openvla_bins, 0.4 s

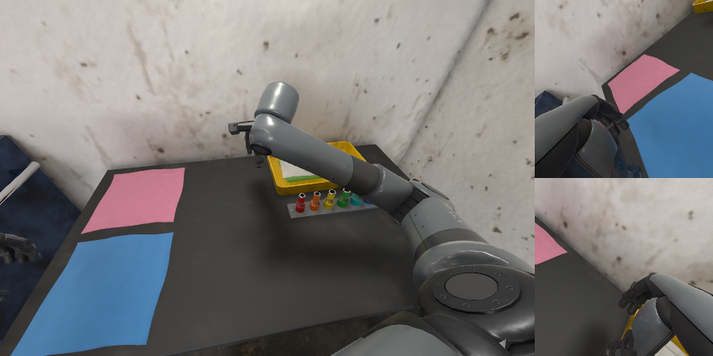R -34 -64 603, -4 73 68, -28 -66 70, 51, tips 16 13 124, 27 81 124, 6 81 125, -16 81 121. L -472 180 388, 2 74 68, 14 67 -73, 53, tips 17 -12 124, 27 -81 125, 6 -81 124, -16 -81 121. Base. Camera 1312, 0 -74 -68

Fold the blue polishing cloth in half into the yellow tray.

102 154 110 128 132 130 128 128 129 128 128 127 128 128 127 129 128 126 128 128 129 130 128 127 129 113 128 119 128 128 133 128 128 131 128 128 130 128 128 128 128
